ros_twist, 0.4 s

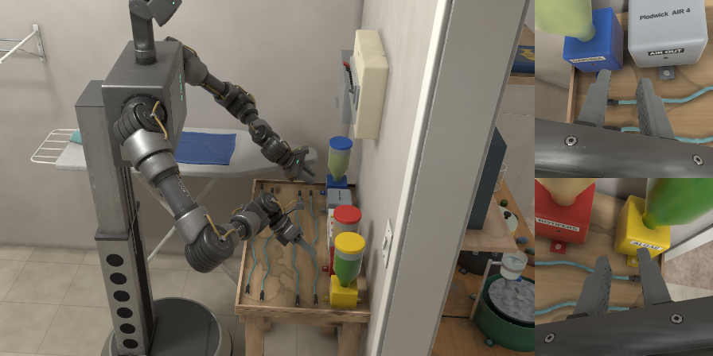R 561 -263 142, 73 -20 -66, 19 -86 48, 27. L 588 172 125, 71 17 -69, -19 -89 -42, 27. Base. Camera 422 -1563 1298, 0 83 -56, 100 1 2

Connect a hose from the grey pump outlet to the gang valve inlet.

right_twist: {linear: {x: 0.003, y: -0.070, z: -0.101}, angular: {x: 0.81, y: -0.08, z: -1.65}}
right_gripper: {position: 0.027}
left_twist: {linear: {x: 0.008, y: 0.054, z: -0.090}, angular: {x: -0.67, y: 0.04, z: 1.69}}
left_gripper: {position: 0.027}
cmd_vel: {linear: {x: 0.000, y: 0.000}, angular: {z: 0.000}}
